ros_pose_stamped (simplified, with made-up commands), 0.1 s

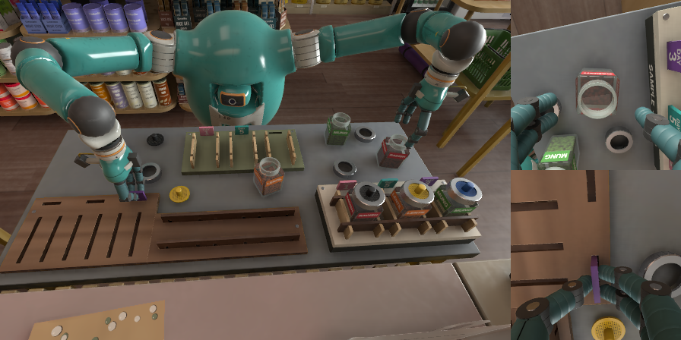R 518 -271 46, 0 0 -100, -100 2 0, 3, tips 0 -10 146, 12 9 147, -12 10 147. L 426 438 128, 1 -1 -100, 97 -26 1, 82, tips 0 50 145, 12 -49 147, -12 -49 147. Base. Camera 916 -33 595, -63 9 -77, 10 99 4
right_pose: {position: {x: 0.5183, y: -0.2710, z: 0.0460}, orientation: {x: -0.700, y: 0.714, z: 0.001, w: 0.001}}
right_gripper: {position: 0.0026}
right_thumb: {thumb_x: 0.0000, thumb_y: -0.0102, thumb_z: 0.1461}
right_index: {index_x: 0.0115, index_y: 0.0091, index_z: 0.1473}
right_middle: {middle_x: -0.0115, middle_y: 0.0100, middle_z: 0.1470}
left_pose: {position: {x: 0.4256, y: 0.4376, z: 0.1280}, orientation: {x: 0.793, y: 0.609, z: 0.001, w: 0.007}}
left_gripper: {position: 0.0823}
left_thumb: {thumb_x: 0.0000, thumb_y: 0.0505, thumb_z: 0.1455}
left_index: {index_x: 0.0115, index_y: -0.0489, index_z: 0.1470}
left_middle: {middle_x: -0.0115, middle_y: -0.0489, middle_z: 0.1470}
base: {forward: 0.0000, left: 0.0000, turn_left: 0.000}

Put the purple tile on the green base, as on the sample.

right_pose: {position: {x: 0.5184, y: -0.2710, z: 0.0453}, orientation: {x: -0.700, y: 0.714, z: 0.001, w: 0.001}}
right_gripper: {position: 0.0000}
right_thumb: {thumb_x: 0.0000, thumb_y: 0.0208, thumb_z: 0.1251}
right_index: {index_x: 0.0115, index_y: -0.0159, index_z: 0.1323}
right_middle: {middle_x: -0.0115, middle_y: -0.0140, middle_z: 0.1330}
left_pose: {position: {x: 0.4257, y: 0.4377, z: 0.1282}, orientation: {x: 0.793, y: 0.609, z: 0.001, w: 0.006}}
left_gripper: {position: 0.0827}
left_index: {index_x: 0.0115, index_y: -0.0493, index_z: 0.1470}
left_middle: {middle_x: -0.0115, middle_y: -0.0493, middle_z: 0.1470}
base: {forward: -0.0002, left: -0.0002, turn_left: 0.000}
